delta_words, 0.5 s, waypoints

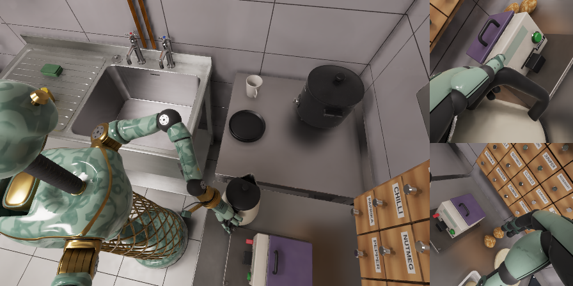R -116 487 -93, 0 100 0, 100 0 3, 81, tips 13 -10 103, 18 89 104, 3 90 105. L 16 814 155, 2 100 3, -89 0 45, 0, tips 54 -80 67, 19 -68 88, 4 -71 94. Camera 959, -2 88 48, 100 2 0

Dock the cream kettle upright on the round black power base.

R right 1 tipaway 0 L left 5 up 1 away 3 tipaway 0t501500500i500501500m500511495
